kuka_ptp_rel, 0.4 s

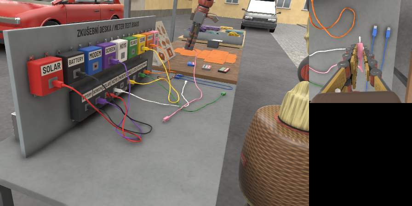R joints 57 13 26 76 11 57 -51, 422 -532 212, 21 -4 -98, -20 -98 -1, 11. Torso joints 107. Base. Camera 539 814 435, 3 -92 -39, -99 -7 8

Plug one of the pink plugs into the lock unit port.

PTP_REL {A1 -5.43, A2 9.61, A3 -4.42, A4 -10.75, A5 -2.03, A6 4.20, A7 10.28}
GRIP(8.9)
